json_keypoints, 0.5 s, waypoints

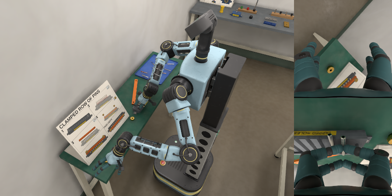R 389 89 36, 45 3 -89, -8 100 0, 0, tips 19 -7 109, 19 8 109, -19 6 108, -19 -6 109. L 241 600 83, 23 50 -84, 50 68 54, 112, tips 19 66 131, 19 -66 131, -19 -66 131, -19 66 131. Base. Camera -191 911 1134, 37 -59 -72, -85 -53 1
{"right": {"points": [334.8, 85.0, 142.5, 389.8, 78.8, 35.6, 388.2, 98.8, 35.5], "thumb": [18.6, -6.5, 109.3], "index": [18.6, 8.0, 109.0], "middle": [-18.6, 5.5, 108.4], "ring": [-18.6, -6.1, 108.5]}, "left": {"points": [213.1, 541.0, 183.6, 273.4, 645.2, 118.6, 207.7, 555.8, 47.7], "thumb": [18.6, 66.1, 131.1], "index": [18.6, -66.0, 131.1], "middle": [-18.6, -66.0, 131.1], "ring": [-18.6, 66.1, 131.0]}, "base": [0.0, 0.0, 0.000]}

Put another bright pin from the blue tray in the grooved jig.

{"right": {"points": [338.4, 85.1, 138.0, 393.4, 79.1, 31.0, 391.8, 99.0, 30.9], "thumb": [18.6, -1.1, 105.9], "index": [18.6, -0.6, 102.3], "middle": [-18.6, -1.5, 102.9], "ring": [-18.6, 1.5, 103.0]}, "left": {"points": [212.9, 541.1, 183.5, 273.3, 645.3, 118.4, 207.6, 555.8, 47.5], "index": [18.6, -66.2, 131.0], "middle": [-18.6, -66.2, 131.0], "ring": [-18.6, 66.2, 131.0]}, "base": [0.0, -0.1, 0.000]}
